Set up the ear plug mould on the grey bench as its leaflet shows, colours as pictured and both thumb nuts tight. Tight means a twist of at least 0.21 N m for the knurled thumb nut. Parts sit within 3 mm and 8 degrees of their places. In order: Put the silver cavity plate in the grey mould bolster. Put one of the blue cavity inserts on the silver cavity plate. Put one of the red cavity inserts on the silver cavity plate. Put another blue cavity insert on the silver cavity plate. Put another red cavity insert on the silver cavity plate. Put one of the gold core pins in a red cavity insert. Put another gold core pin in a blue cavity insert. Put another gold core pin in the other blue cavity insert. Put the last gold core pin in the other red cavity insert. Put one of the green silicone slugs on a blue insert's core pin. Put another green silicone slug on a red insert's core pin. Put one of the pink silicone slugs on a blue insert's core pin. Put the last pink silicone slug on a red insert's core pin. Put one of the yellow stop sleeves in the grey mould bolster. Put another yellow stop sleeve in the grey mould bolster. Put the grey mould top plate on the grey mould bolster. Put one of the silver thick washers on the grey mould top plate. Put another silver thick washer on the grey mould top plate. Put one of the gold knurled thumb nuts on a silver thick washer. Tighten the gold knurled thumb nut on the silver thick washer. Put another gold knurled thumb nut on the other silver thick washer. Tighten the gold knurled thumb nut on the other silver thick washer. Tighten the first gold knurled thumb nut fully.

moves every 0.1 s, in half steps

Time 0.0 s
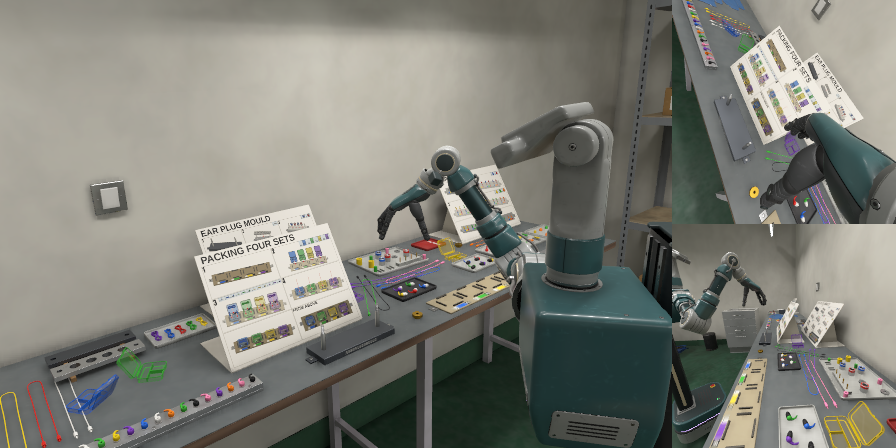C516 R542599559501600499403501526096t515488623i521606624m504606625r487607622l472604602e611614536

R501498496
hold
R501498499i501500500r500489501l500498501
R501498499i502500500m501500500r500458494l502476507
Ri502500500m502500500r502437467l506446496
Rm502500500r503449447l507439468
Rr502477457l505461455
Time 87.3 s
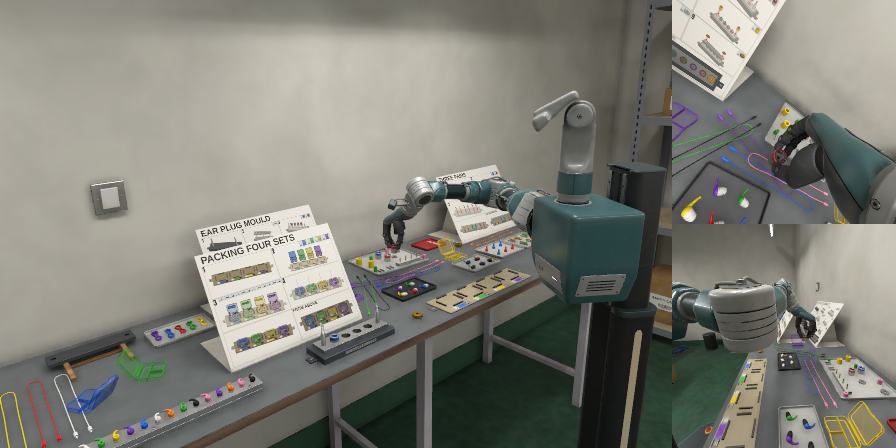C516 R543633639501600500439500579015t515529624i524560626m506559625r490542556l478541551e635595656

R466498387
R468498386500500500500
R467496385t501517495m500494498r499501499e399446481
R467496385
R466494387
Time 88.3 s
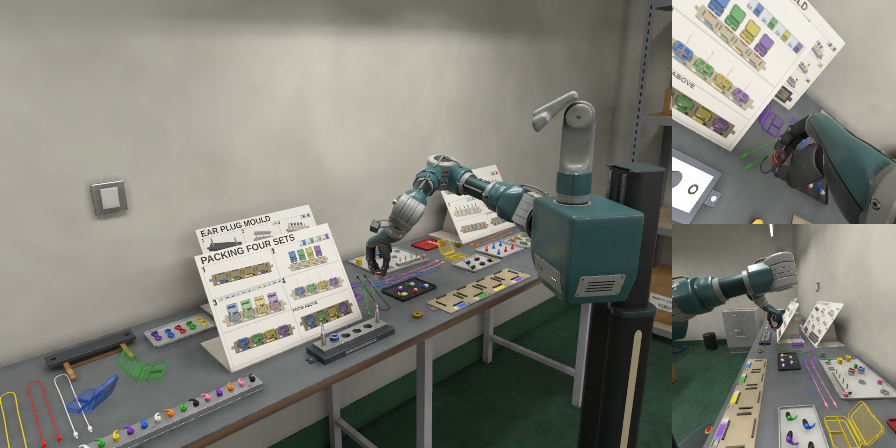C516 R526633581501600500439500579015t514530624i524560626m506560625r489543556l478541551e582571636

R468498386e414482413
R468498386e421486408
R468496386e429492406
R468498386e436498402
R468498386e445496398
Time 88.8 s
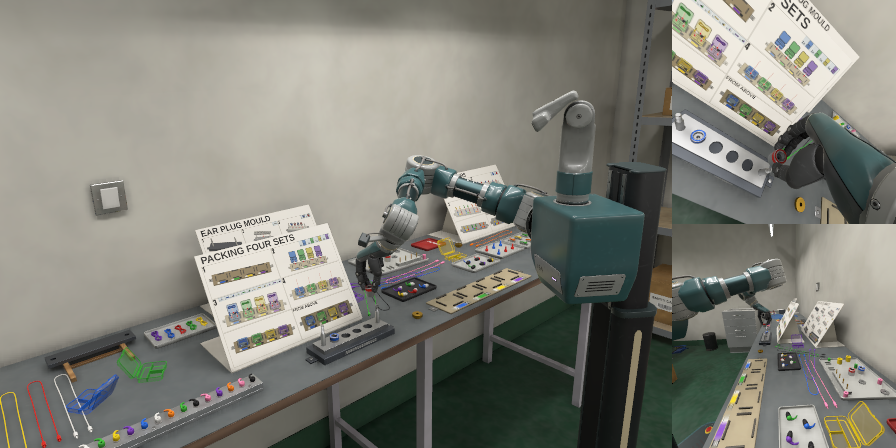C516 R518633553501600500439501579015t514530624i524560626m506560625r489543556l478541551e562568612

R466498387501500502500
R458496389
R449504425500500504500
R437516486500500509500
R444542530500500509500
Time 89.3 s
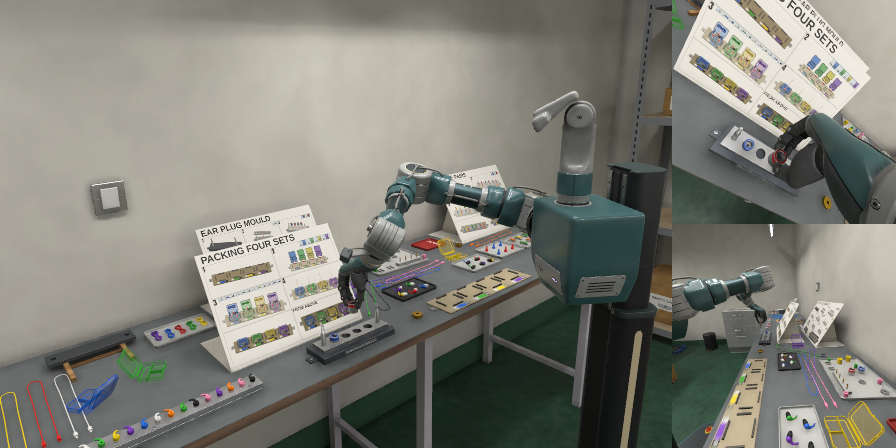C516 R505635536498600501439498579015t514530624i524560626m506560625r489543556l478541551e553570590

R464574536e494536510
R487586518
R498574505
R503546501
R502520499501500502500
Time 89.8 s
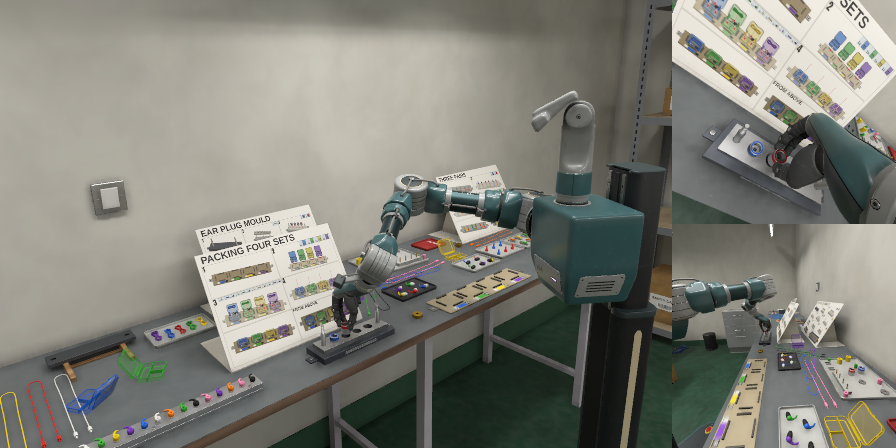C516 R501652539497600501439497579015t514530624i524560626m506560625r489543556l478541551e551578592

R502502499
hold
hold
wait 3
R504498500
hold
